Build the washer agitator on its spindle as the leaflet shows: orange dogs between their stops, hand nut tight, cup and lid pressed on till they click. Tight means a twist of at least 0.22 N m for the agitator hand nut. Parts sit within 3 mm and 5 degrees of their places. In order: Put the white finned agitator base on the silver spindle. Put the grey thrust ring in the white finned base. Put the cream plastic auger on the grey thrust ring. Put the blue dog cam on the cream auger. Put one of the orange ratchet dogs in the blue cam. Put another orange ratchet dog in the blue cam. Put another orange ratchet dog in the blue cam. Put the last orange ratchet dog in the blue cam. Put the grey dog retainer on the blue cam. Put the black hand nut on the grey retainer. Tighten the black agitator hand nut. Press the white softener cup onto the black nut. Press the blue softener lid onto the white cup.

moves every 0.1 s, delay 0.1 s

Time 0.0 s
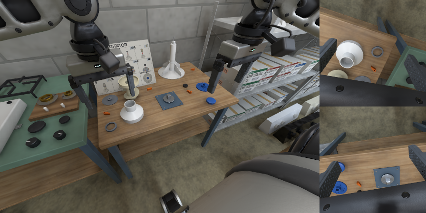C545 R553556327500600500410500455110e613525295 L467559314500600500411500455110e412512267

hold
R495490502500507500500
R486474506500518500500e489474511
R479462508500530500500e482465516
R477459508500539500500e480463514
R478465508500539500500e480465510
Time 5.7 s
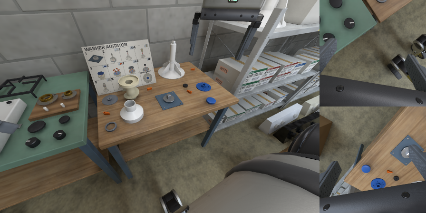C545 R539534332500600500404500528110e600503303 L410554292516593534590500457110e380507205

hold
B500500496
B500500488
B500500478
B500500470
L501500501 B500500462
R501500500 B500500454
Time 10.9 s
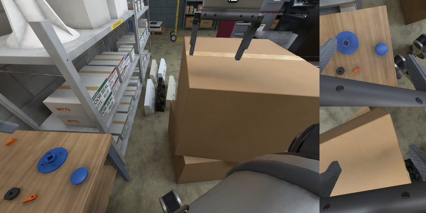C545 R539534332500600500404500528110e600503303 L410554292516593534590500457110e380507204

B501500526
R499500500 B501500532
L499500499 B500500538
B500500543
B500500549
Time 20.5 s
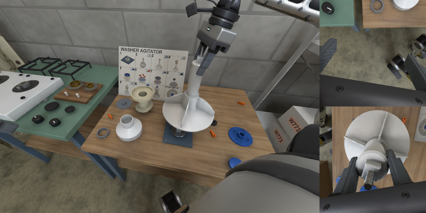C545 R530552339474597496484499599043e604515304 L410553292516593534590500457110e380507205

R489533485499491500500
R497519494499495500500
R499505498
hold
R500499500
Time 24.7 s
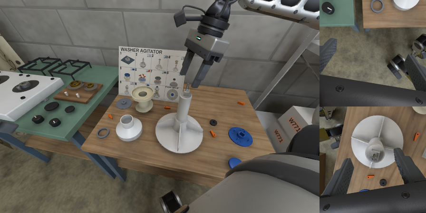C545 R524553331475596492468500595066e602513306 L410553292516593534590500457110e376521208

Le499516507
R500500500 Le499518507
Le499518508
Re500500500 Le500516508
hold
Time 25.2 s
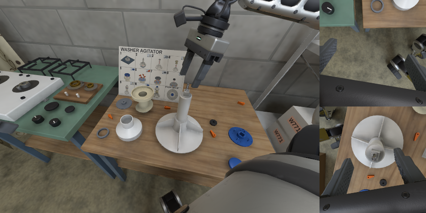C545 R524553331475596492468500595066e602513306 L410553292516593534590500457110e376530212

hold
hold
hold
R514489513500507500500 L507517512503498499468
R530480527500514500500 L514533526507496497500
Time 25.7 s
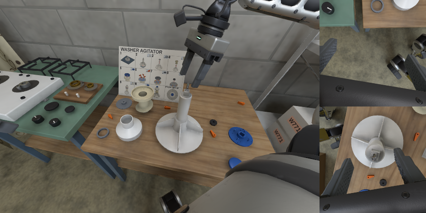C545 R524552331475597492469500595066e602513306 L411554293516592535591500458110e376532213

R542482538500523500500 L521541539512492495500
R549491544500531500500 L524542546517488494500
R552502546500539500500 L523544547520487494500
R553512547500542499500 L522547544521488494500
R553517547500540499500 L519552537518490496500
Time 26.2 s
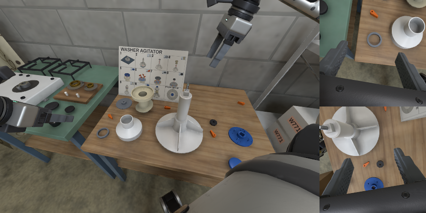C545 R546546350473596504516500599066e608519301 L420574312516580557596501473078e378544219

R551518545500535499500 L516556531514492497500
R545514539500527499500e500498499 L514560525510494498500
R536508531501518499500 L512561521507495499500
R521503518501509499500 L509556516505497499500
R508502506 L507546512504498500500
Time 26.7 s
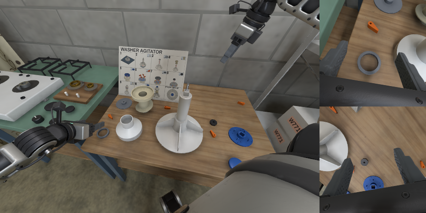C545 R572554373480597517568501573066e609521299 L430608329510564576599500487078e387566225

L503527506
hold
L500501500
hold
L500502500
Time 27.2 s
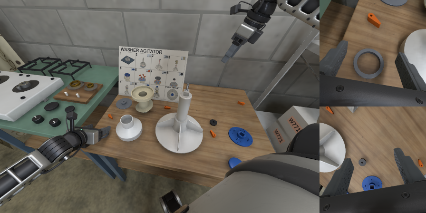C545 R573554374481597517569500573066e609521300 L431618332509562578599500488078e392574225

L500510500500500499500
L500518501
L500521501
L500519500e505506500
L500511500e502502501
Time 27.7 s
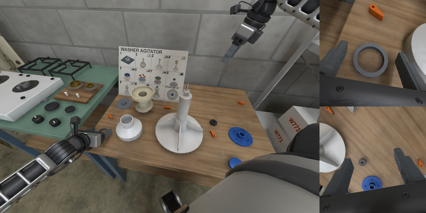C545 R573554374481597517569500573066e609521300 L431625332509562578599499488078e394577225

L500504500
hold
hold
L500500500500500500460
L500500500500500500460
L500500500500500500460
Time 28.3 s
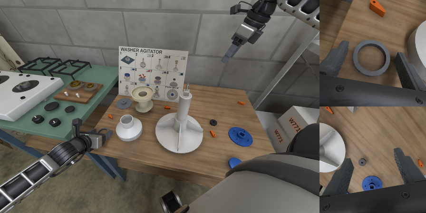C545 R573554374481597517569500573066e609521300 L431627332509562578599500488075e395578225

L500500500500500500490
L500492500500500500490
L501478500500500500490
L508463500500503500500
L520453501500506500500e488479510
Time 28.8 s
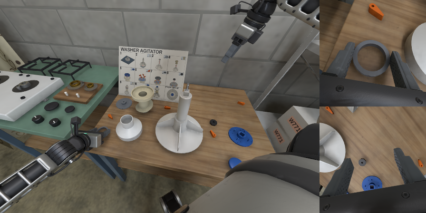C545 R573554374481597517569500573066e609521300 L431623332509562578599500488057e394576225

L531448501500509500500
L538447501500510500500
L543448501500511500500
L547449501500511500500
L549451501500512500500e507480534
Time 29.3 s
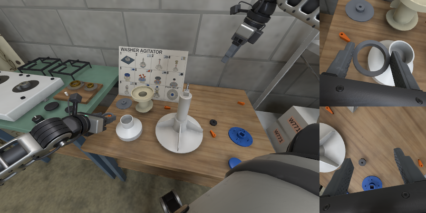C545 R573554374481597517569500573066e609521300 L448595332522561576596500473057e391566235

L550452501500513500500
L551454501500513500500
L552455501500513500500
L553456501500514500500
L555457500500515499500
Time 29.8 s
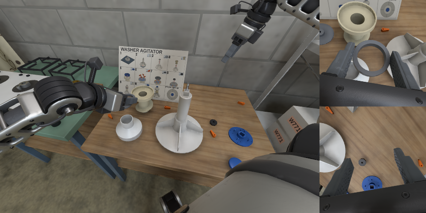C545 R573554374481597517569500573066e609521300 L475569332538562569587500451057e398555254

L557460500500515499500
L558462500500515500500
L560466500500515500500
L561473500501515500500
L555486499501514500500
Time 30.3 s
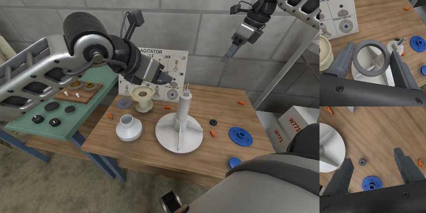C545 R573554374481597517569500573066e609521300 L507548332556562555570500429057e416542272

L542504499500513499500
L526520500500509499500
L511530500
L502534500500501500500
L499533500
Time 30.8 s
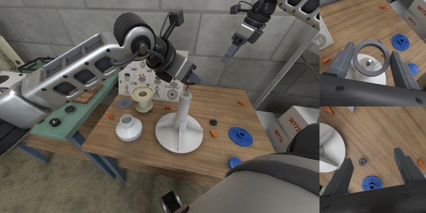C545 R573554374481597517569500573066e609521300 L526552332566562543555500417057e430543277

L499525500
L499512500
hold
L500500500
hold
L500503500
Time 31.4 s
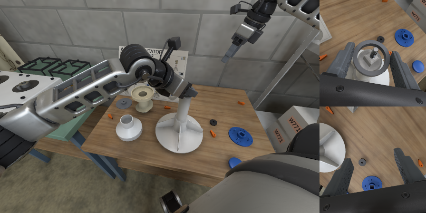C545 R573554374481597517569500573066e609521300 L526562332566562543555500416057e429549276

L500507500
L500512501
L500517501
L500524500
L500533500
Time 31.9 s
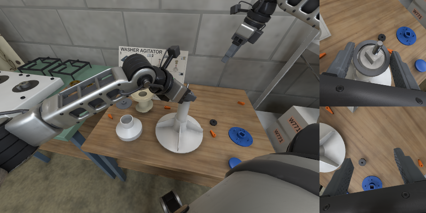C545 R573554374481597517569500573066e609521300 L526567332566562543555500416057e429551275

L500539500
L500541500
L500539500
L500537500
L500530500
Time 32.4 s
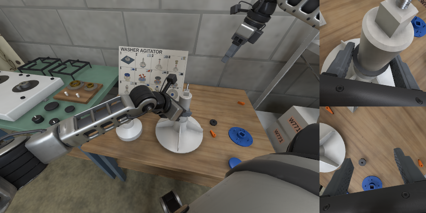C545 R573554374481597517569500573066e609521300 L526589332566562543555500416057e429562271

L500521500
L500511500
hold
hold
hold
R500500500500500500509 L500500500500500500521
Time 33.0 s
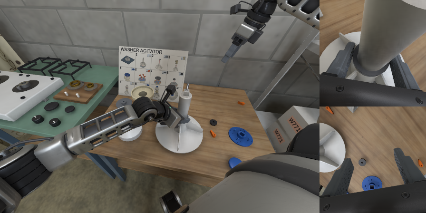C545 R573554374481597517569500573066e609521300 L526597332566562543555500416057e430567269

hold
hold
hold
R490504500500498500500 L494494496
R472511500499493499500 L483484489
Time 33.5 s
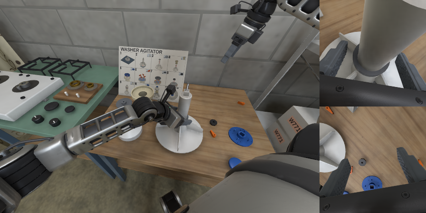C545 R573554374481597517568500573075e609521300 L526597332566562543555500416078e430567269

R455517499499487498500 L474477484500500501500e470488494
R445520498498482497500 L471476482
R442522497498478497500 L466479480498500503500
R441522497498474496500 L455485478496499505500
R441522497498471496500 L445491478494498508500
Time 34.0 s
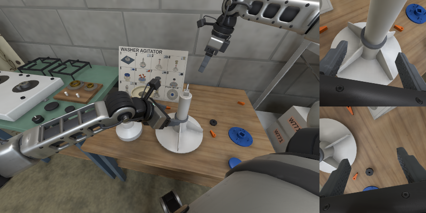C545 R547564373482598508543500590075e600516308 L510586323563565542555500417078e415561265

R441522497499468495500e455488528 L439498478493498510500
R442522498500466494500 L437504478493498510500
R442522498500465494500 L436508478492498511500
R442522499501467495500 L436511479491498511500
R442522500502470495500 L436512480491498511500
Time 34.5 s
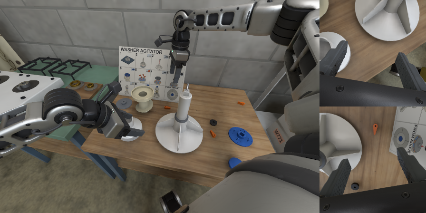C545 R515576372492600498482501598075e575511324 L477587311548580536559501419078e394553251

R442522499502473496500 L436513481491497511500e476484467
R442522499502477497500 L436513481491497511500
R447520500502482498500 L436514480492498510500
R455516500502487498500 L437513480493498509500
R470511500502492499500 L437512481494498507500
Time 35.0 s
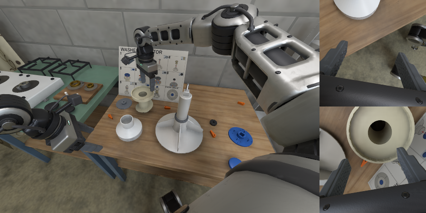C545 R484588371499600499442501581075e544518330 L442594300531592525563500422078e382546232

R487505501 L437512481494499507500
L443510482495499506500
L452507484496499504500
R500499500500500500500 L467504489497499503500
L485502495
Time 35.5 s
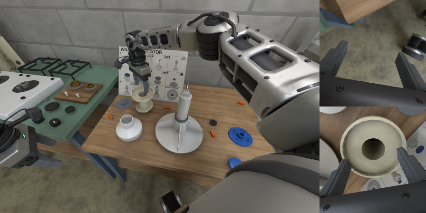C545 R479590372500600500438500578075e535521329 L412599291521596517565500424078e377543215

hold
hold
hold
hold
R501510502
R502519502
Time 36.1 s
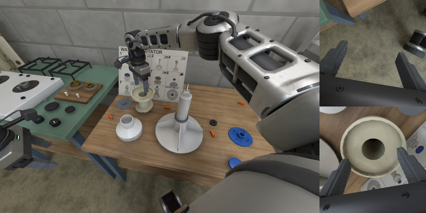C545 R479590372500600500438500578075e535521329 L410599291520597516565500424078e377543213

R502523501
R501519501
R500512500
hold
hold
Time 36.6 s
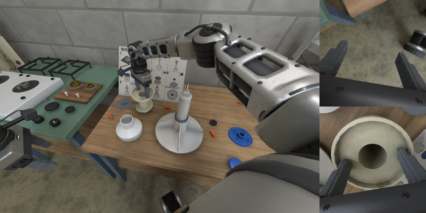C545 R479599372500600500438500578075e534527329 L411599291520597517565500424078e377543213

hold
R500500500500500500519
hold
hold
hold
R500491500500501500500
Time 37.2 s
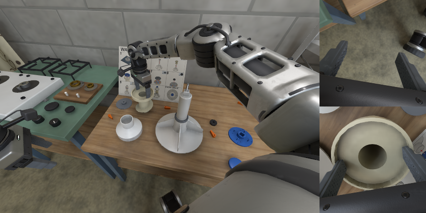C545 R479599372500600500438500578091e534527329 L411599291520597517565500424078e377543213

R500476500
R502458498500505501500e509473498
R506445495500510500500
R510438491500514500500
R513436487500517500500
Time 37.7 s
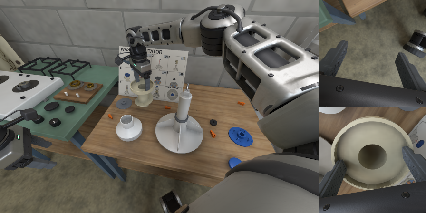C545 R481583371500600500444500583091e538517328 L411599291520597516565500424078e377543213

R518437484500520500500
R521439482500522500500
R524441479500525500500
R526442476500529500500e528468483
R529445474500533500500e528469481 Le500496500
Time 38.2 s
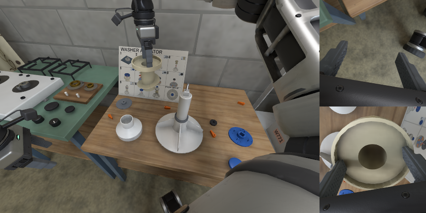C545 R489553363500600500475500597091e552499323 L411599291520597516565500424078e377543213

R531447472499536499500e530473479
R534451469499539500500e532476477
R537454467500542500500e534479474
R539461465500545500500e536484473
R541471464499546500500e538489473
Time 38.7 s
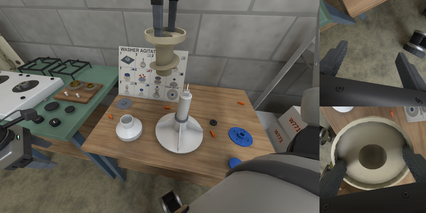C545 R508523346500600500547500588091e569484311 L411599291520597516565500424078e377542213

R537489467499542499500e538501480
R528510475499535499500e533513491
R517526485499524500500e525520500
R507533494500512500500e516522507
R501533499500504500500
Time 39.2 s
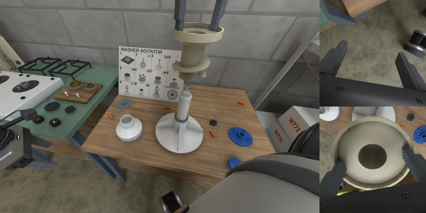C545 R524521331499600500592501538091e587487303 L411599291520597516565500424078e377542213

R500532500
R500524500
R500511500
hold
hold
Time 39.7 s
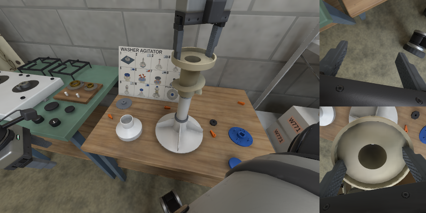C545 R525535331499600500594501535091e591494306 L411599291520597516565500424078e377542213

R501503499
R501510499
R501520499
R500529500
R500537500
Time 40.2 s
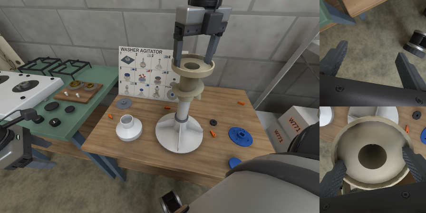C545 R525542330500600500594501535091e592496306 L411599291520597517565500424078e377542213

R500542500e504519508
R500542500e503519508
R500539500e503518507
R500528500e502516506
R500517499e501511504
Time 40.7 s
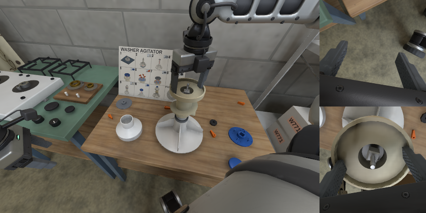C545 R525564330500600500594500535091e594506310 L411599291520597517565500424078e377542213

R500508499
hold
hold
hold
R500499500500500500490
R500499500500500500490
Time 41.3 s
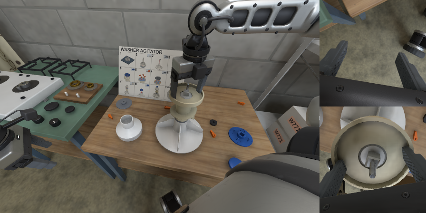C545 R525567330500600500594500535091e595509311 L411599291520597516565500424078e377542213

R500499500500500500490
R500500500499500499483
R500500500
R500500500500500500500
R500491500
